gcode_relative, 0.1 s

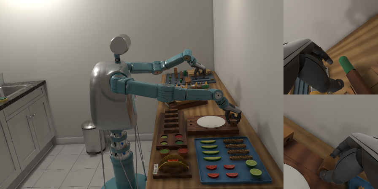R 703 -375 59, 4 16 -99, 97 -25 0, 16, tips 15 25 124, 15 68 125, 6 44 63. L 680 192 188, -4 18 -98, -99 -16 1, 29, tips 15 -17 124, 15 -77 125, 6 -43 74. Base. Camera 131 -1696 734, 4 95 -31, 99 -8 -11

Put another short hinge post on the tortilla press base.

T1 G91 G1 X0.0 Y-0.4 Z0.1 A-0.2 B0.2 C0.0 S1.0
T1 M100 (thumb) -0.7 -6.5 2.0
T1 M100 (index) -1.3 6.6 2.1
T2 G91 G1 X0.0 Y0.0 Z0.0 A0.0 B0.0 C0.0 S28.8
